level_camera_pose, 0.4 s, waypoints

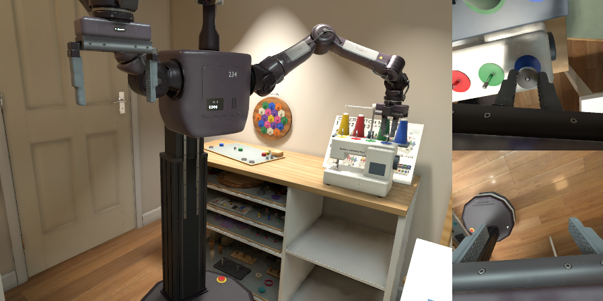R -184 50 538, 0 100 0, -78 0 -62, 110. L 669 235 1245, 0 100 0, 60 0 -80, 27. Base. Camera 1251, 1 25 97, 100 -3 0
R454513385500600500422500438110 L667559561500600500560500420027 B500500500

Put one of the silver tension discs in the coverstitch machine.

L668564562500600500559500419023
